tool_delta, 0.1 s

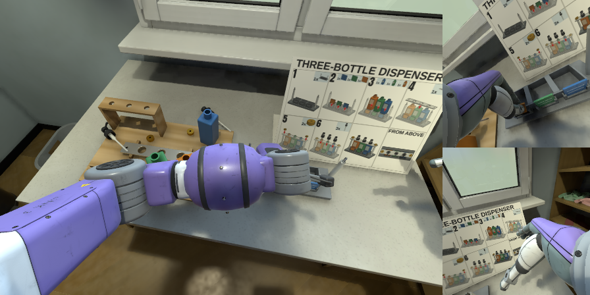R 453 331 241, -43 78 46, 74 0 67, 96, tips 15 -12 123, 21 106 124, 4 106 125, -13 107 122. L 130 504 279, -2 100 1, -3 1 -100, 0, tips 18 -36 124, 17 -50 125, 7 -45 63, -10 -43 56. Base. Head 3 54. Camera 574, 0 81 58, 100 0 0

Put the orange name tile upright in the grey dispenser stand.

R500500500t500500500r500500500 L498500509500500500500t501484494i501508496m500500500r500500500 B500500500 E500499
